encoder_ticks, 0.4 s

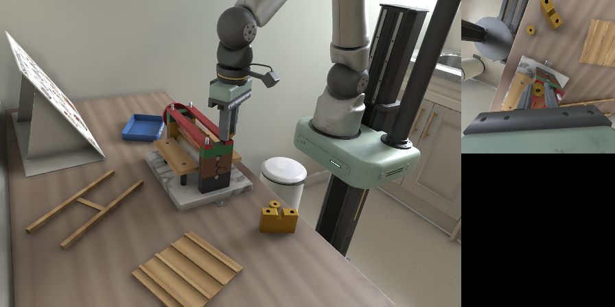R joints -5 17 5 110 -2 53 69, 489 72 170, 0 0 -100, 85 52 0, 23. Torso joints 498. Base. Camera 851 637 506, -48 -72 -50, -86 51 8
1991,2240,2104,3305,2026,2649,2837,23,498,0,0,2048

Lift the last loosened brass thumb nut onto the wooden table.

2002,2240,2117,3305,2023,2648,2766,0,498,0,0,2048
